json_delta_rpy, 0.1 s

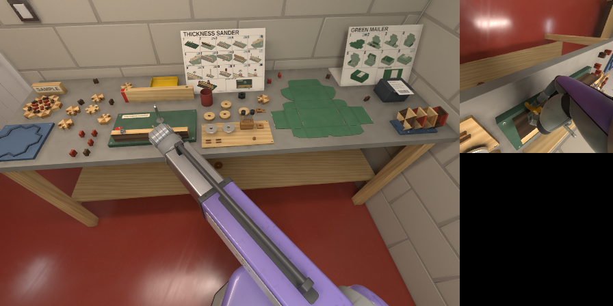R 509 606 45, 86 -6 -51, -32 72 -61, 0, tips 15 35 121, 16 61 122, 7 34 77, -8 29 69, -17 31 62. Base. Camera 26 198 729, 57 20 -80, 33 -94 0

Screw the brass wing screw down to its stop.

{"arm": {"position": {"x": -0.1, "y": 0.0, "z": 0.4}, "rotation": {"roll": 2.6, "pitch": 1.2, "yaw": 0.0}, "middle": {"middle_x": 0.0, "middle_y": 0.0, "middle_z": 1.7}, "little": {"little_x": -0.4, "little_y": -0.1, "little_z": 1.2}}}
